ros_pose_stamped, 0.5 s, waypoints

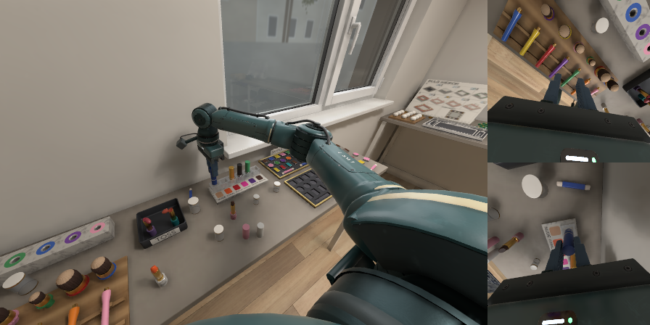R 560 -210 104, 1 0 -100, 100 4 1, 20. L 385 302 162, 1 0 -100, 51 -86 1, 30. Base. Camera 103 -48 474, 69 -45 -57, -54 -84 0
right_pose: {position: {x: 0.5603, y: -0.2095, z: 0.1039}, orientation: {x: 0.692, y: 0.722, z: 0.001, w: 0.003}}
right_gripper: {position: 0.0203}
left_pose: {position: {x: 0.3850, y: 0.3023, z: 0.1619}, orientation: {x: 0.964, y: 0.265, z: 0.006, w: 0.003}}
left_gripper: {position: 0.0297}
base: {forward: 0.0000, left: 0.0000, turn_left: 0.000}

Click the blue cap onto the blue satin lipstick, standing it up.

right_pose: {position: {x: 0.5602, y: -0.2105, z: 0.0714}, orientation: {x: 0.692, y: 0.722, z: 0.001, w: 0.003}}
right_gripper: {position: 0.0004}
left_pose: {position: {x: 0.3852, y: 0.3023, z: 0.1618}, orientation: {x: 0.964, y: 0.265, z: 0.006, w: 0.003}}
base: {forward: 0.0001, left: 0.0000, turn_left: 0.000}
